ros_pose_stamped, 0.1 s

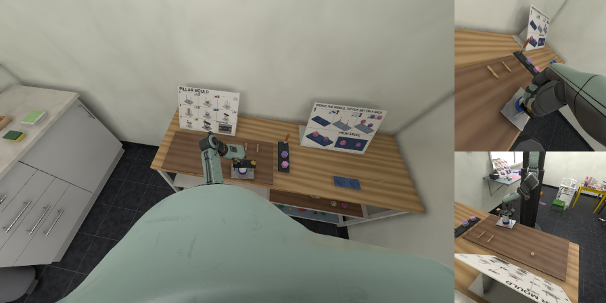R 533 -146 150, 1 -6 -100, -2 -100 6, 0, tips 24 52 145, 30 65 149, 8 68 149, -14 52 68. Camera 98 -14 979, 51 -10 -86, -19 -98 0
pose: {position: {x: 0.5333, y: -0.1460, z: 0.1496}, orientation: {x: 0.999, y: -0.008, z: 0.006, w: 0.031}}
gripper: {position: 0.0000}
thumb: {thumb_x: 0.0239, thumb_y: 0.0520, thumb_z: 0.1453}
index: {index_x: 0.0304, index_y: 0.0653, index_z: 0.1490}
middle: {middle_x: 0.0085, middle_y: 0.0675, middle_z: 0.1492}
ring: {ring_x: -0.0142, ring_y: 0.0521, ring_z: 0.0676}

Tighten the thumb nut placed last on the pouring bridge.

pose: {position: {x: 0.5323, y: -0.1437, z: 0.1484}, orientation: {x: 0.996, y: -0.082, z: -0.001, w: 0.025}}
gripper: {position: 0.0002}
thumb: {thumb_x: 0.0205, thumb_y: 0.0514, thumb_z: 0.1457}
index: {index_x: 0.0294, index_y: 0.0618, index_z: 0.1484}
middle: {middle_x: 0.0075, middle_y: 0.0630, middle_z: 0.1476}
ring: {ring_x: -0.0138, ring_y: 0.0515, ring_z: 0.0675}
